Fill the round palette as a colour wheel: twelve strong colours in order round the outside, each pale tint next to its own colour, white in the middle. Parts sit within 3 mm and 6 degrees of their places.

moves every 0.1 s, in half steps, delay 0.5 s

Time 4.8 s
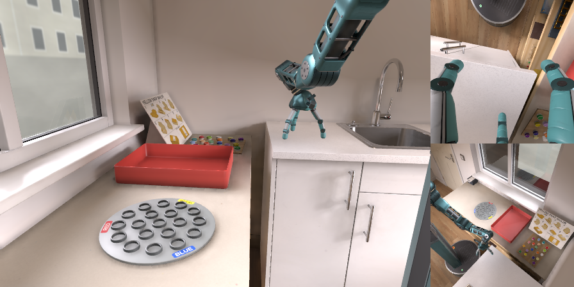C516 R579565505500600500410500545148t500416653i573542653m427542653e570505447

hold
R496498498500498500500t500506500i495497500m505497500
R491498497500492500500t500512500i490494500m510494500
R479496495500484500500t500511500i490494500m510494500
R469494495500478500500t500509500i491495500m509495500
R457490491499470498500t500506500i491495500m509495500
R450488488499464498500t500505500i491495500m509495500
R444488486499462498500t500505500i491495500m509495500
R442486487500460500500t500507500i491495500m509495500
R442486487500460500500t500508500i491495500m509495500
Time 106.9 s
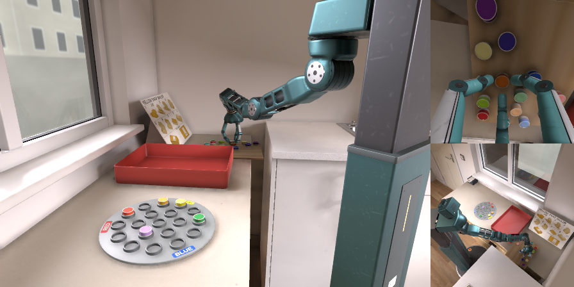C516 R520596593500600500450500413037t500473653i523513652m477513653e542543519

hold
hold
Rt500505500i496498500m505497500
hold
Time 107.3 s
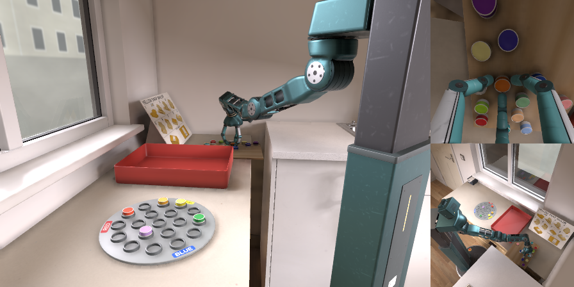C516 R520599593500600500450500413037t500473653i523513652m477513653e542543519

Rt500505500i496498500
Rt500505500i496498500m505497500
Rt500501500i499500500m505497500
Rt500502499i498499499m502499499
Rt500506497i493496496m506496496
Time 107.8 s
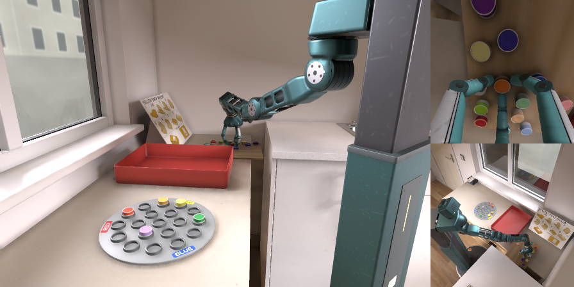C516 R520600593500600500450500413031t500476653i521512652m480512653e542543519

R500500500t500510496i489493495m510494494
R500494500t500509497
R499486498t500508497i490494496
R495474493500498500500
R492464489
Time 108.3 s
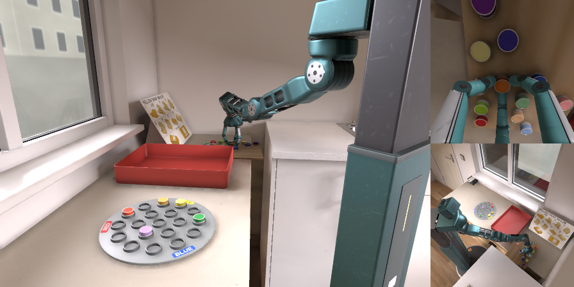C516 R520599593500600500450500413027t500478653i520512653m483510653e542543519

R486452476500494500500t500508496
R477446460500490500500t500509496i489494495m510494495
R465446439497484500500i488493494m511494494
R453448423497480500500t500510496i487492494m512493494
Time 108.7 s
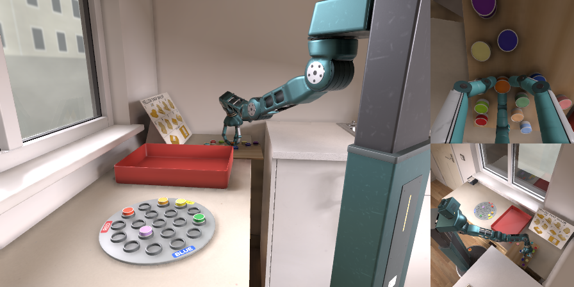C516 R520598593500600500450500413025t500479653i519511652m483510652e542543519

R447454410499476498500t500511495i486492493m513493493
R443462404500474500500
R441472402500472500500
R442482399497470500500
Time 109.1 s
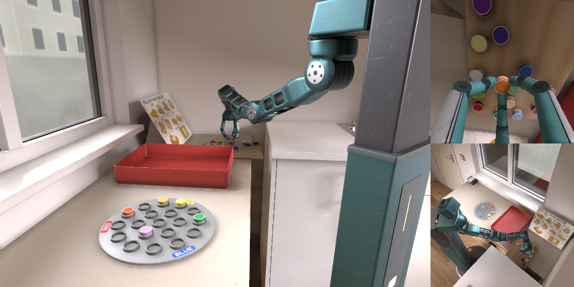C516 R516588587500600501455501411025t500479652i519511652m483510652e540549515

R441490397497470500500
R441496397497468500500
R442498396500468500500
R444500395500468500500
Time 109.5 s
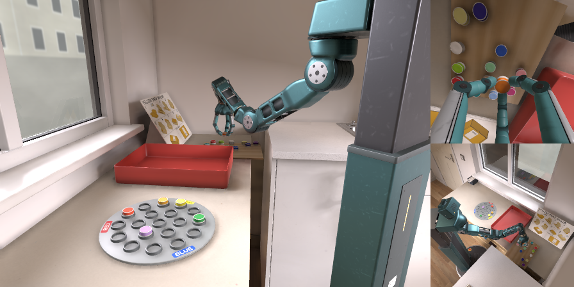C516 R505579568500600501471501404024t500479652i519511652m483510652e534556505

R445500397498468501500
R445500397497466500500
R447500396497466500500
R448500395499466498500
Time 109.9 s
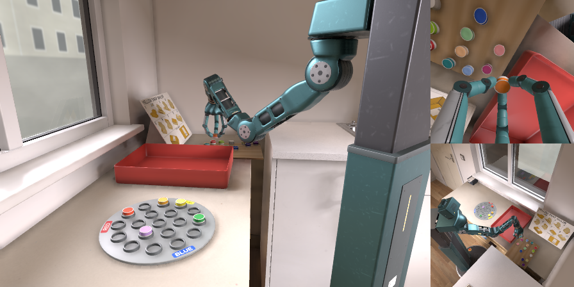C516 R493577547500600500493500400024t500479652i519511652m483510652e529562494

R448500395500464500500
R447500393498464501500
R450500393498464501500
R453500394498464501500
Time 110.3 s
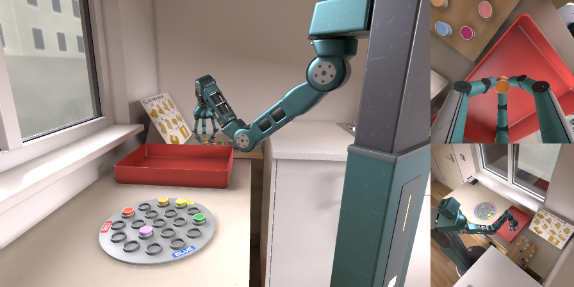C516 R482577526500600500516500401024t500479652i519511652m483510652e525566482

R453500394500466500500
R452500392500466500500
R453498391498464501500
R456498392498464501500
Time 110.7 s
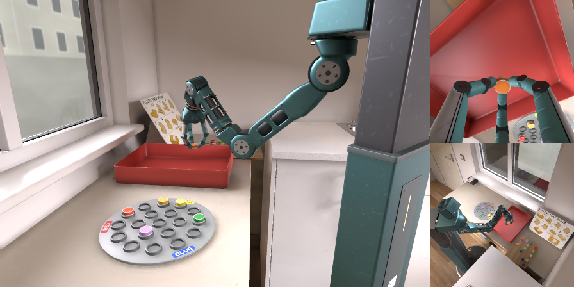C516 R472577504500600500540500408024t500479652i519511652m483510652e521567470

R456500392498466501500
R455504390500466500500
R456510392500468500500
R459518392498468501500
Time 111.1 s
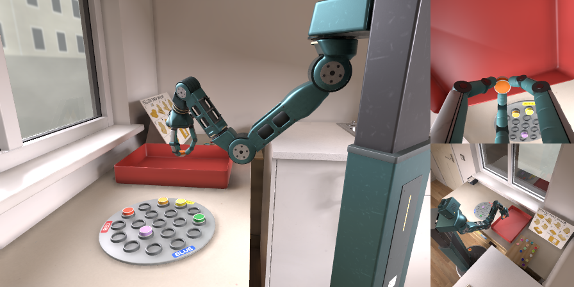C516 R461577479500600500564500423024t500479652i519511652m483510652e518567459

R460526397498470501500
R464536406498474501500
R470544421498478501500
R478550440498482501500
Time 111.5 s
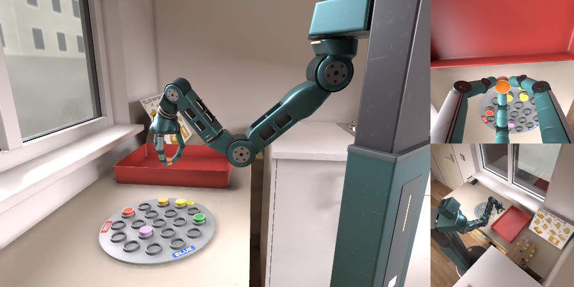C516 R453578460500600501579500439024t500479652i519511652m483510652e515565448

R485546461498490501500
R493536480498496501500
R497522492
R500510500
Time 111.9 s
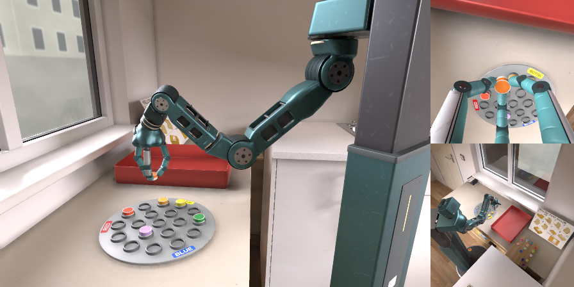C516 R445584439500600500590500456024t500479652i519511652m483510652e515563439

hold
R501500502
hold
R500506500i486491493m513494494
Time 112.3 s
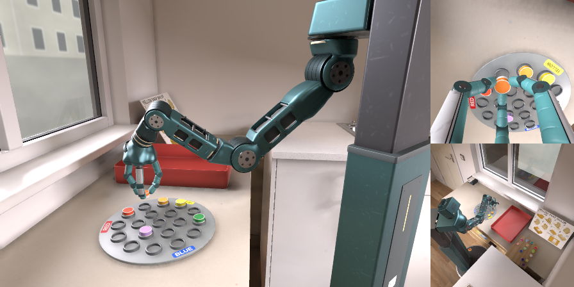C516 R443592432500600500592499462024t500479652i519511652m483510652e516565437

R498518501
R500526503
R501526502
R500520500
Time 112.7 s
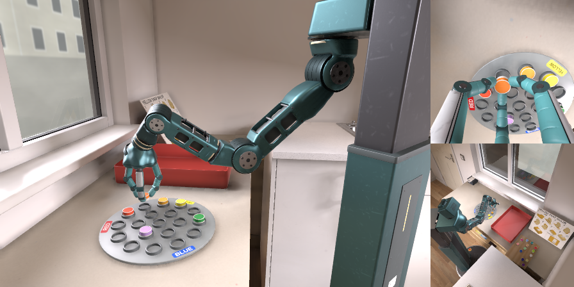C516 R443593432500600499592500462024t500479652i519511652m483510652e517565437

R500514500
R500508500
hold
hold
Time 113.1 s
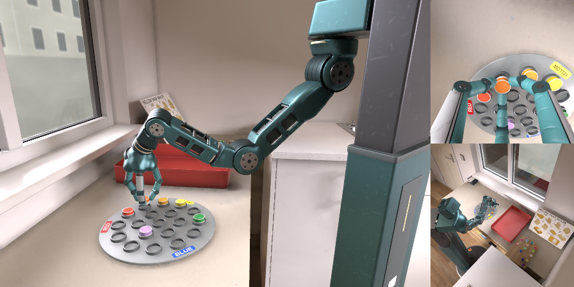C516 R443597432500600499592500462024t500479652i519511652m483510652e518566438

R500502500502498499500t500505498i493495497m507497497
Rt500499500i499500500m501500500
Ri501500500m499500500
Rt500499500i501501500m498501500
Rt500498500i502501500m498501500
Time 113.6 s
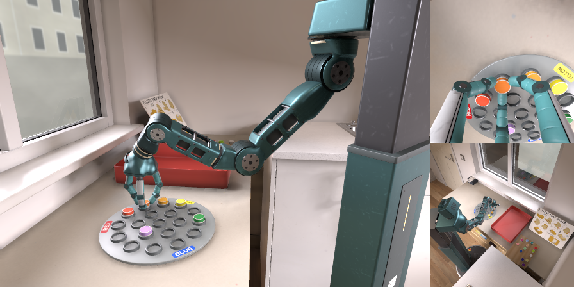C516 R442599432500600499592500462024t500479652i519511652m483510652e518567438

R500498500t500497500m498501500
Rt500497500i503502500m497502500
Ri502501500m496502500
hold
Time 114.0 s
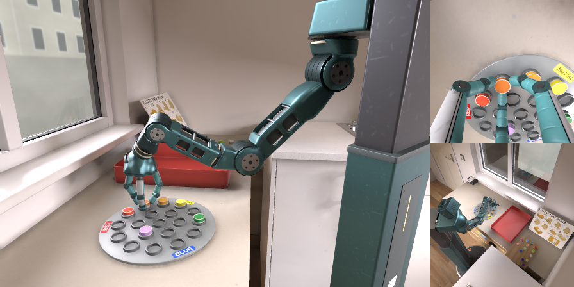C516 R443599432500600500593500463028t500477652i521512653m482510652e518567438

Rt500499500
R501496502m499501500
R501488502
R502474506500502500500
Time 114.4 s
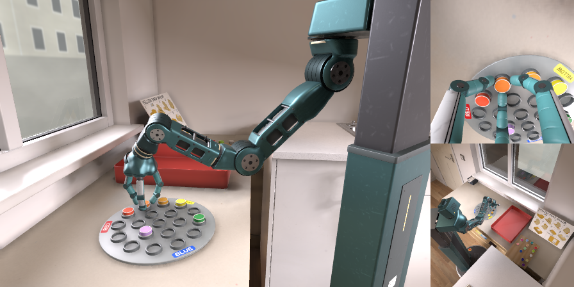C516 R443599432500600500593500463034t500474652i523513653m479512652e518567438

R504462512
R510452525500506500500
R517444539500508500500
R526440558500512500500
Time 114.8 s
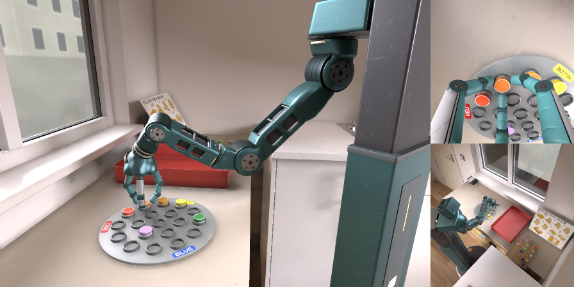C516 R443598432500600500593500463037t500473652i523513653m477513652e518567438

R536442580500516500500
R542452595500520500500
R545464603500524500500
R546478604500526497500
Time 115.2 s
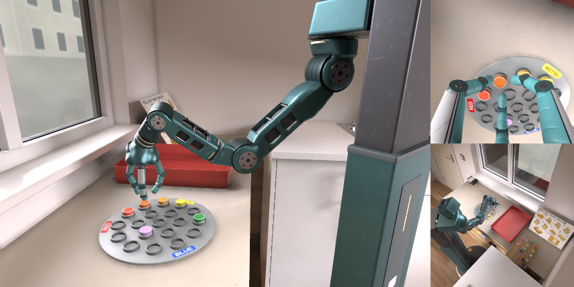C516 R445589437500600500591500459037t500473652i523513653m477513652e516565439

R548488608500526497500
R550496607500526497500
R552498605500526500500
R552498605500528500500
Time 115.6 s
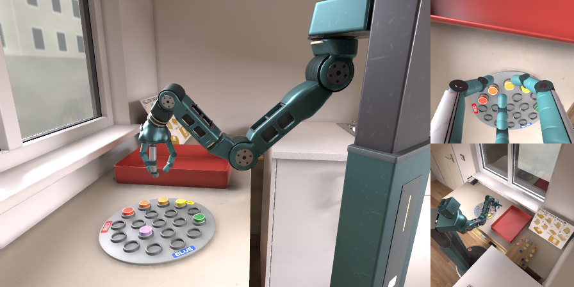C516 R452579455499600500585501447037t500473652i523513653m477513652e516566448

R553500607502528499500
R553502607502528499500
R554500606502530499500
R555498603500530500500
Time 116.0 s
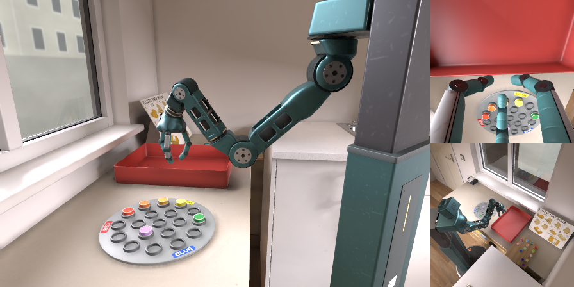C516 R462577476500600499574500432037t500473652i523513653m477513652e519569459

R556500602500530500500
R558500604502530499500
R559500603502528499500
R559500603502528499500
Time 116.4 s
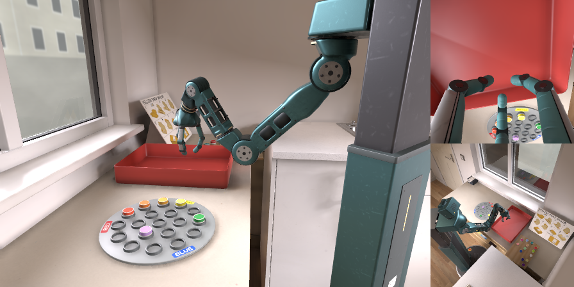C516 R473577498500600500558500419037t500473652i523513653m477513652e524570470

R561500601500528500500
R563500600500528500500
R561500599502528499500
R563500597502528499500
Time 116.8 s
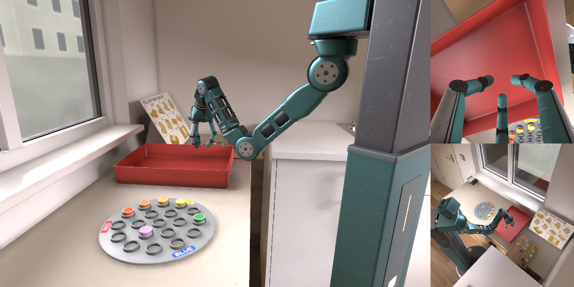C516 R485577520500600500540500408037t500473652i523513653m477513652e529570481

R564500599502526499500
R566508598502524499500
R565516596503524500500
R561528591501522502500
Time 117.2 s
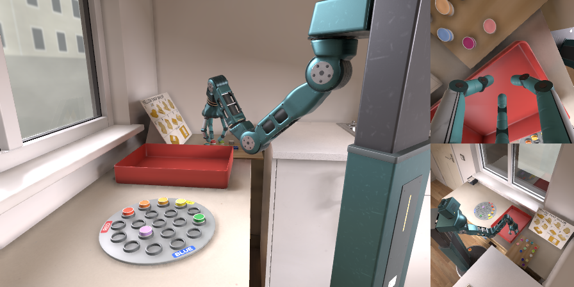C516 R497577540500600499521499402037t500473652i523513653m477513652e534567492

R556540583501520502500
R546550570502516499500
R534556549502512499500
R521550530
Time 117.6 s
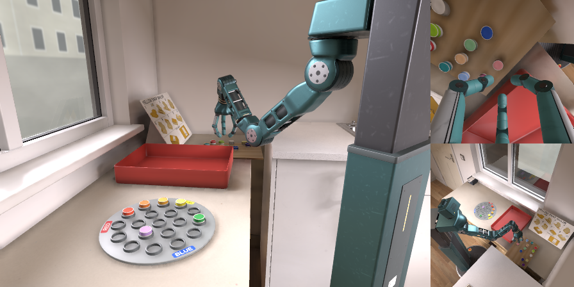C516 R511579560500600500503500400037t500473652i523513653m477513652e541564502

R509540513
R503526505503502500500
hold
hold
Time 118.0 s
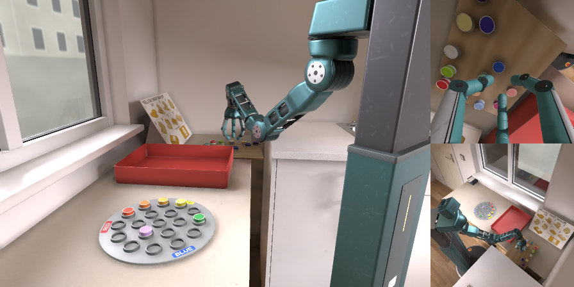C516 R520588575500600499491499400037t500473652i523513653m477513652e547563507

hold
R499510498
R500518497
R500522497
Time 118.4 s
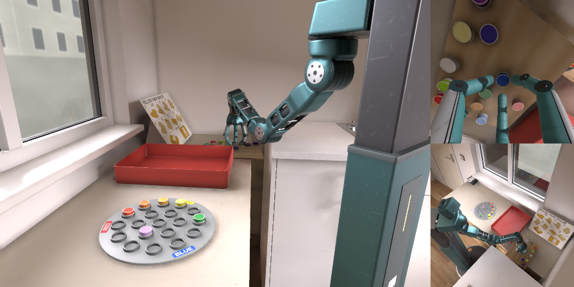C516 R522594577500600500490500401037t500473652i523513653m477513652e548564506

R500518500
R500514500
R500508500
R500504500
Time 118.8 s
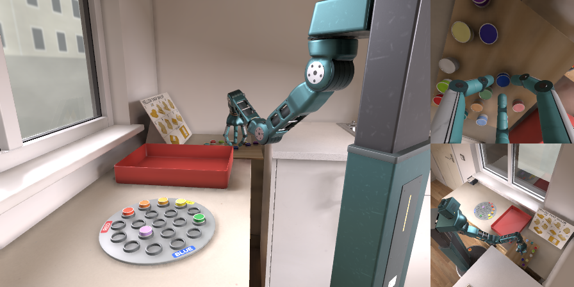C516 R522596577500600500490500401037t500473652i523513653m477513652e548565506

hold
hold
hold
Rt500505500i495497500m504498500
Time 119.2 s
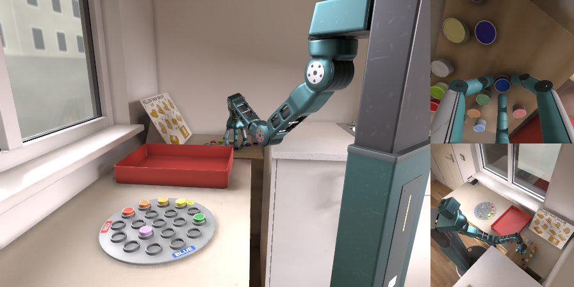C516 R522599577500600500490500401037t500473652i523513653m477513652e549566505

R500500500
Rt500505500i495497500
Rt500505500i495497500m504498500
Rt500500499i499500500
Rt500500499m504498500
Rt500505498i493496497m504498498
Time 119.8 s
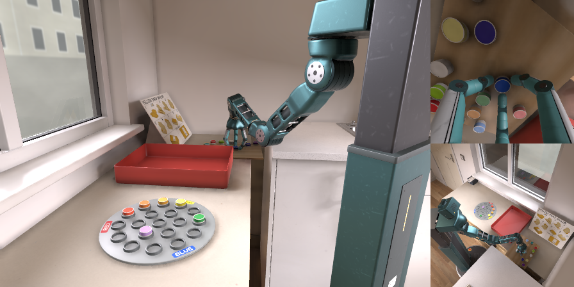C516 R522599577500600500490500401033t500476652i521512653m478513652e549566505

R500502500t500510497i488493494m508495496
Ri488493494
Rm508495496
R500494500
R499486498
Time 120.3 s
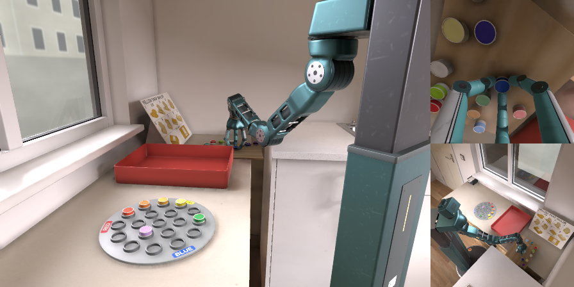C516 R522599577500600500490500401028t500477652i520511653m482511653e549566505

R495472496500498500500
R491460491
R484448484499496498500
R475440471499492498500
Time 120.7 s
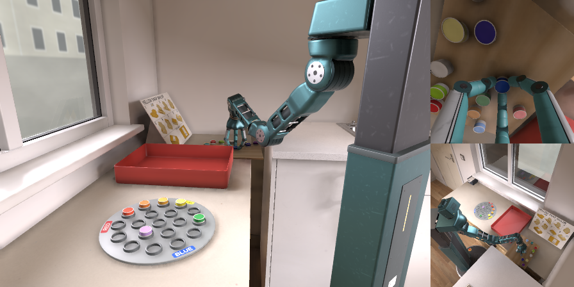C516 R522599577500600500490500401025t500479652i518510653m482510652e549566505

R458438454500488500500
R445442438498484501500
R434450426498480501500t500509496i488492494m510494495
R430464420499478498500t500511495i487491493m511493494
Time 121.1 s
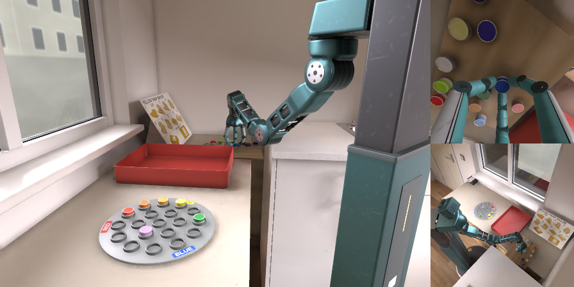C516 R521593575500600500491500400025t500479652i518511653m482510652e547564506

R428478414499476498500t500512495i485491492m512493493
R428490414500476500500t500508497i489493495m508495496
R429496413498476501500i489493495
R430500410498474501500i489493495
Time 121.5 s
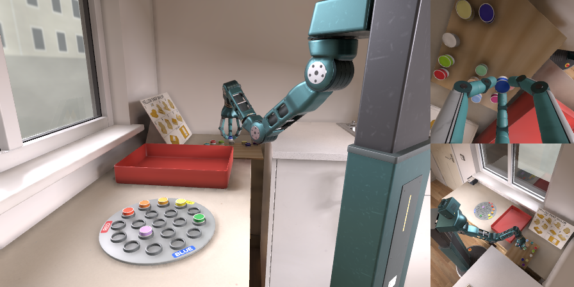C516 R512581565500600500500500400025t500479652i518510653m482510652e540563503

R433500408498474501500i489493495
R435502406500474500500
R439500406500474500500
R440500403499474498500
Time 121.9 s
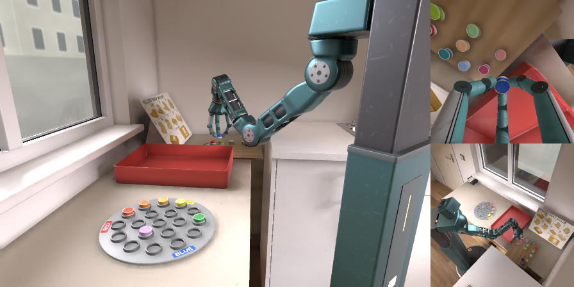C516 R497577548500600501517501401025t500479652i518510653m482510652e533565495

R445500400497474500500
R449500399498474501500
R454500396498474501500i490492495
R458500395500474500500i490492495
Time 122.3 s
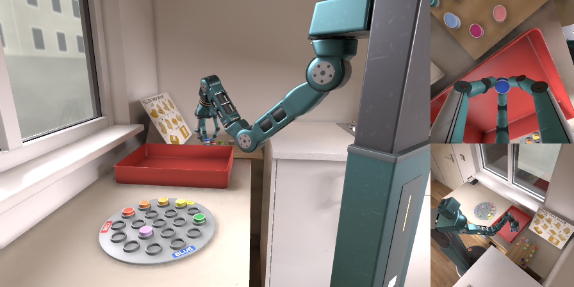C516 R483577529500600501534501406025t500479652i518511653m482510652e527567484

R462500393500472500500i490492495
R469500392498472501500i490492495
R474498389498472501500i490492495
R479500390498474501500i490492495
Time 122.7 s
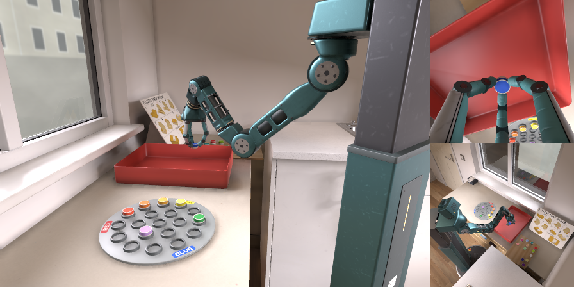C516 R472577508500600500551500414025t500479652i518511653m482510652e522568474

R484500389500474500500i490492495
R489500386499472498500i490492495
R494500387499472498500i490492495
R499500386498472501500i490492495
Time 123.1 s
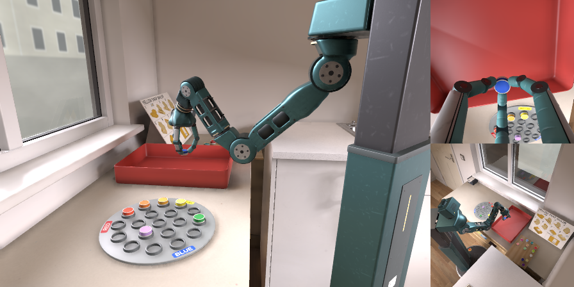C516 R465577486500600500567500426025t500479652i518511653m482510652e520569462

R504500387498472501500i490492495
R506498386498472501500i490492495
R510500388500472500500i490492495
R513502386500472500500i490492495
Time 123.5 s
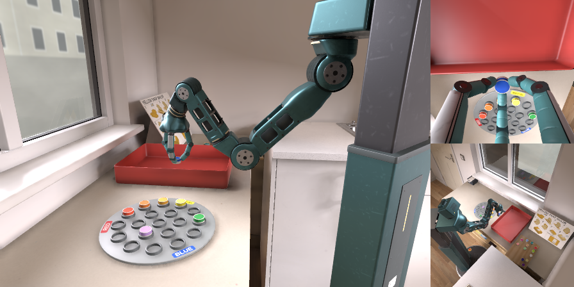C516 R462577463500600500580500440025t500479652i518511653m482510652e519569450

R517506388499472498500i490492495
R518510390497474500500i490492495
R521514390498474501500i490492495
R521520390500472500500i490492495
